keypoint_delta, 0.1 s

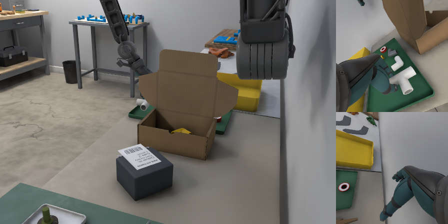R 341 224 977, -12 99 -7, 78 13 62, 96, tips 15 -12 123, 21 106 124, 4 106 125, -13 107 122. L -61 466 1189, 0 100 0, -96 0 27, 12, tips 15 -26 124, 16 -62 125, 7 -44 66, -10 -41 58. Base. Camera 1330, 2 40 91, 100 -4 0

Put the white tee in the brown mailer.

R500500500 L465479480513501496489501503t502484495i503516494m500500498r500499499
